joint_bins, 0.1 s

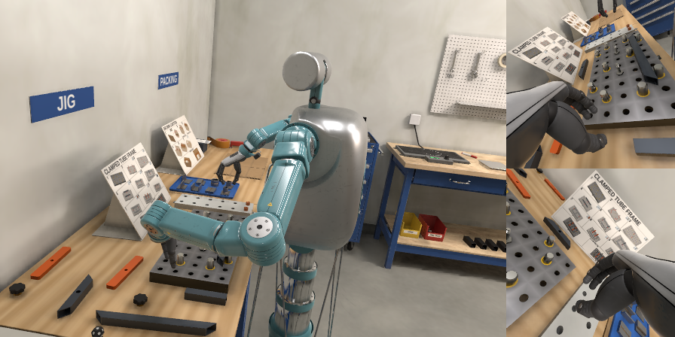R joints 66 69 -88 135 35 -58 59, 382 -219 168, 0 0 -100, 94 35 0, 30, tips 15 24 124, 24 70 125, 7 70 125. L joints -10 60 4 104 94 -68 -43, 333 360 117, -17 -14 -98, -64 77 0, 39, tips 15 -20 124, 24 -74 126, 6 -74 125. Torso joints 430. Base. Camera -137 1243 733, 26 -92 -30, -95 -30 10

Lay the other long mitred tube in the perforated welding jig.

128 128 128 128 128 128 128 80 128 128 128 128 128 128 128 128 128 128 128 128 128 128 128 128 103 128 128 128 128 128 128 128 128 128 128 136 131 137
